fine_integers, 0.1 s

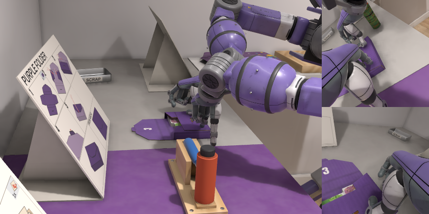R 573 -70 27, 32 10 -94, 60 -79 12, 30, tips 16 16 107, 16 78 107, 6 44 75, -10 40 66. L 535 112 36, 0 1 -100, 0 100 1, 72, tips 15 13 123, 15 -106 124, 6 -43 74, -10 -40 66. Base. Camera 827 1100 481, -15 -93 -35, -99 15 3
57318,-7025,2721,29164,10087,5376,2966,1563,1610,10714,1597,7768,10731,613,4383,7470,-975,4008,6622,53518,11214,3626,-63,-31412,-127,7250,1499,1279,12272,1514,-10609,12352,615,-4332,7432,-977,-4028,6622,0,0,0

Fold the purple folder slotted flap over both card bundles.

57318,-7040,2770,29060,10134,5308,2379,1613,2160,10615,1647,7068,10731,615,4383,7461,-988,3971,6685,53534,11136,3396,-79,-31385,-259,7297,1487,1269,12275,1517,-10950,12207,616,-4333,7441,-1023,-4060,6628,-11,-1,0
